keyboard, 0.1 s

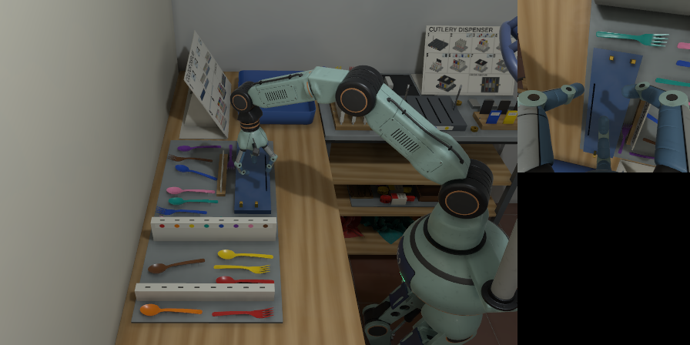R 10 983 1176, 13 99 -10, -92 16 35, 60, tips 0 -40 142, 32 18 139, -32 18 138. Base. Camera 1973, 1 65 76, 100 -2 0

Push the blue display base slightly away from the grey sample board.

> a23 f11 s9 i2 e7 j1 x5 thumb 0 -2 -2 index 8 4 2 middle -7 5 3
